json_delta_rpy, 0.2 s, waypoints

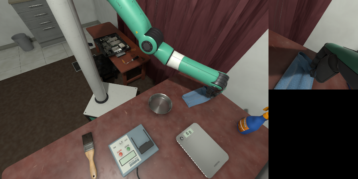R 793 -99 330, 0 0 -100, 81 58 0, 0, tips 22 50 151, 29 69 154, 6 68 153. Camera 391 -625 989, -13 58 -81, 98 21 0

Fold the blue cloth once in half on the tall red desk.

{"arm": {"position": {"x": 3.5, "y": -3.2, "z": -1.8}, "rotation": {"roll": -0.1, "pitch": 0.0, "yaw": 0.0}, "thumb": {"thumb_x": 1.4, "thumb_y": 5.1, "thumb_z": -1.6}, "index": {"index_x": 0.4, "index_y": -4.1, "index_z": -1.9}, "middle": {"middle_x": 0.0, "middle_y": 1.2, "middle_z": 0.0}}}
